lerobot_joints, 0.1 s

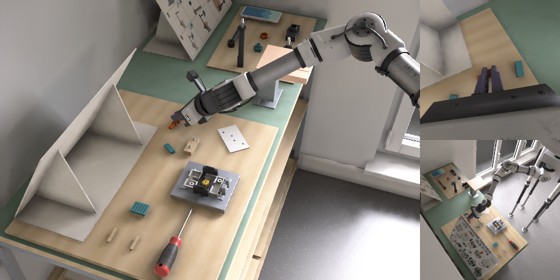R joints 48 101 -122 82 -130 34 81, 964 -165 892, 73 -16 -67, -22 -97 -1, 8. Torso joints 677. Base. Camera 500 813 1841, 25 -67 -70, -94 -34 0
{"j1.pos": 48.0, "j2.pos": 100.9, "j3.pos": -121.5, "j4.pos": 82.5, "j5.pos": -130.2, "j6.pos": 34.4, "j7.pos": 81.3, "grip.pos": 7, "t1.pos": 676.9, "forward.pos": 0.0, "left.pos": 0.0, "turn_left.pos": 0.0}

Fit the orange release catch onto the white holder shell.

{"j1.pos": 48.9, "j2.pos": 102.1, "j3.pos": -121.5, "j4.pos": 84.0, "j5.pos": -128.8, "j6.pos": 31.4, "j7.pos": 78.0, "grip.pos": 0, "t1.pos": 677.0, "forward.pos": 0.1, "left.pos": -0.1, "turn_left.pos": 0.0}
